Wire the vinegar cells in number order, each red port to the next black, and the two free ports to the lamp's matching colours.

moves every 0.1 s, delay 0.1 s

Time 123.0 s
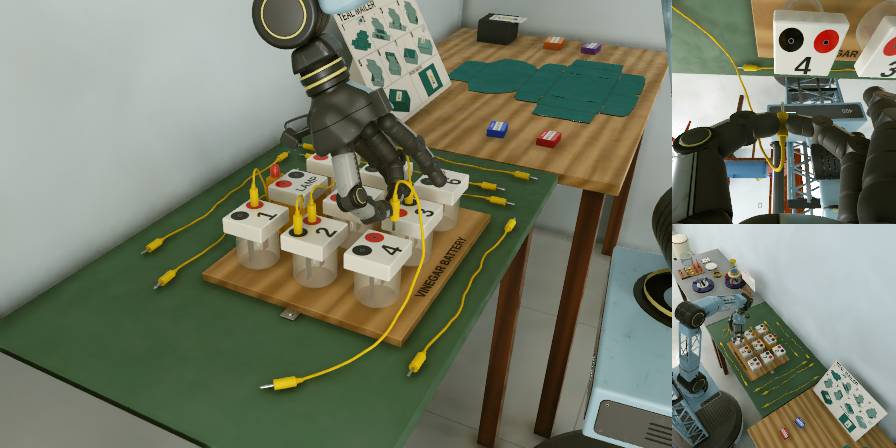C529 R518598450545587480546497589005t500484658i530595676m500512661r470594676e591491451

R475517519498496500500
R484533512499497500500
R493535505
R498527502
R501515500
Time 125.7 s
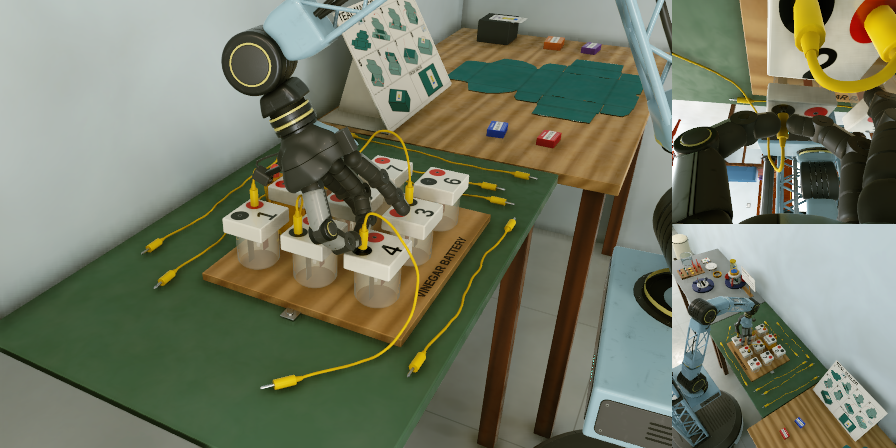C529 R510618456547586481541498591005t500484658i530595676m500513661r470595676e575498455

hold
R501501500501500502500t500511494m500482490
R502498499502500504500t500500501m500499500
R503493499504500510500t500499500m500501500
R504488499506500515500
R505484498506500517500t500498499m500502500
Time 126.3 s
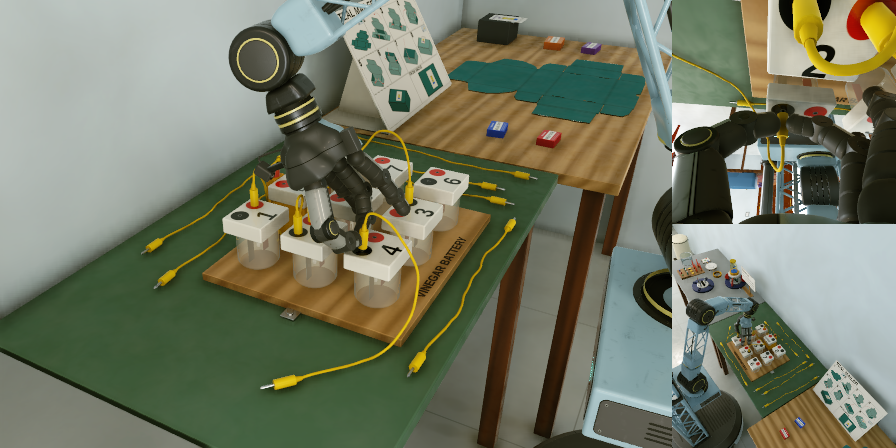C529 R510617456541590483541499591005t500484659i530594677m500512661r470595676e580495453

R504487498506500515500
R503492499504500509500t500495499i500502499m500505499r500502499
Rt500496500i500516492r500515492
Rt500497500i500517491r500522487
Ri500516490r500522485
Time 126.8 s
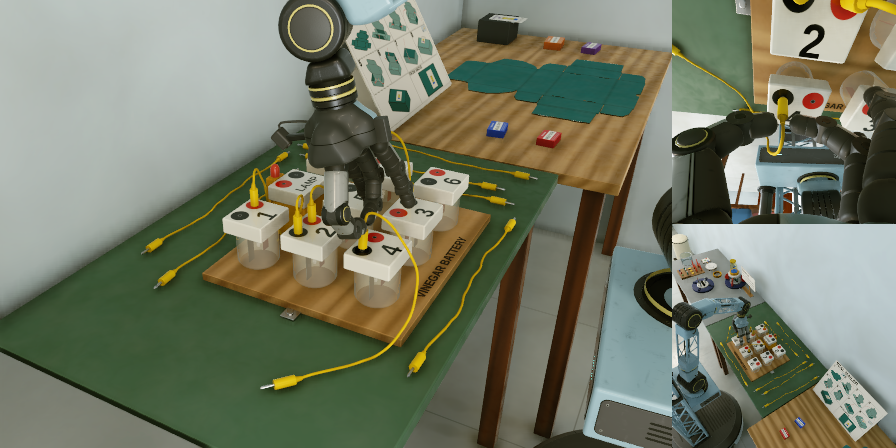C529 R511612455522597490541500591015t500479658i530603673m500518661r470602673e597490449

Rt500503500i500518486m500497500r500518486
Rt500506500m500494500r500511491
hold
Rm500494500
Rt500504500m500494500
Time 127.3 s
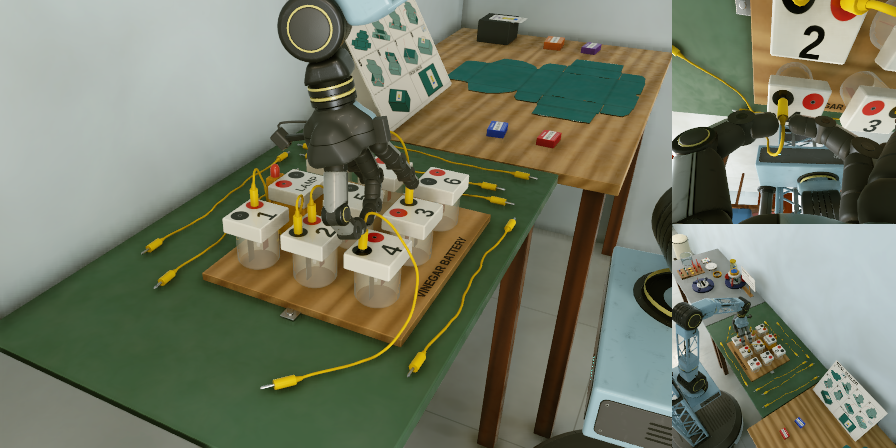C529 R511612455522597490541500591007t500484658i530623658m500514661r470625657e597490449

Rm500494500
Rt500504500
Rt500502498m500494497r500499501
Rt500510494i500495504m500484490r500494505
Rt500516489i500493506m500474481r500493506
R500501500t500518488i500492506m500471478r500493506
